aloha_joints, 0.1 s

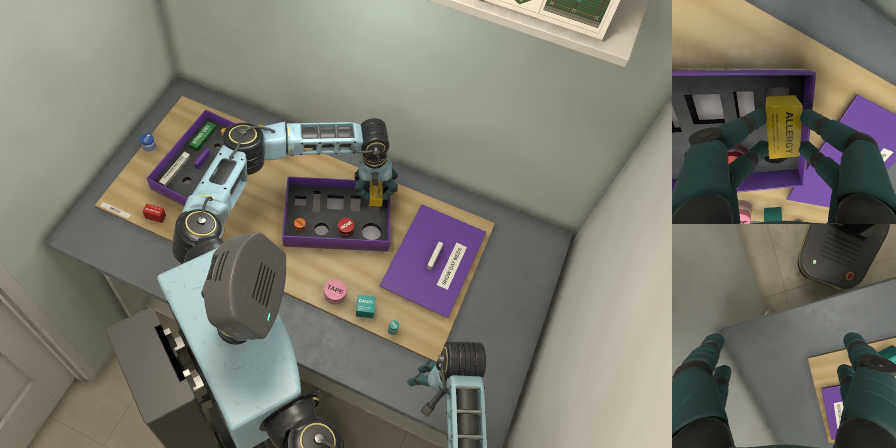R joints 77 68 -70 127 -89 99 130, 381 -238 200, 0 0 -100, -33 95 0, 112, tips 19 -66 131, 19 66 131, -19 66 131, -19 -66 131. L joints 74 50 -77 76 -99 81 -8, 570 315 102, 9 -6 -99, 84 -53 11, 29, tips 19 23 130, 19 -23 131, -19 -22 130, -19 23 130. Torso joints 700. Base. Camera -50 -452 1555, 28 43 -86, 87 -50 3
[1.291, 0.878, -1.352, 1.325, -1.729, 1.421, -0.131, 0.26, 0.019, 0.023, 0.130, 0.019, -0.023, 0.131, -0.019, -0.022, 0.130, -0.019, 0.023, 0.130, 1.350, 1.183, -1.217, 2.221, -1.548, 1.736, 2.263, 1.00, 0.019, -0.066, 0.131, 0.019, 0.066, 0.131, -0.019, 0.066, 0.131, -0.019, -0.066, 0.131, 0.700, 0.000, 0.000, 0.000]

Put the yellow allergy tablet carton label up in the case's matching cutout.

[1.281, 0.880, -1.355, 1.328, -1.737, 1.403, -0.138, 0.13, 0.019, 0.016, 0.128, 0.019, -0.010, 0.126, -0.019, -0.010, 0.126, -0.019, 0.012, 0.127, 1.350, 1.183, -1.217, 2.221, -1.548, 1.736, 2.263, 1.00, 0.019, -0.066, 0.131, 0.019, 0.066, 0.131, -0.019, 0.066, 0.131, -0.019, -0.066, 0.131, 0.700, 0.000, 0.000, 0.000]
